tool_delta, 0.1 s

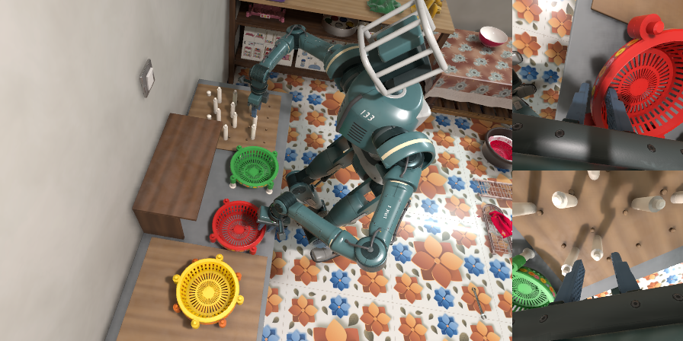R 87 1095 1041, 1 100 0, 38 0 93, 40. L 124 1172 526, -23 97 1, -97 -23 8, 25. Base. Camera 1219, 7 83 55, 100 -8 0

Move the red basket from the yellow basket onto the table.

R501499534 L500501498500500500514 B500500500
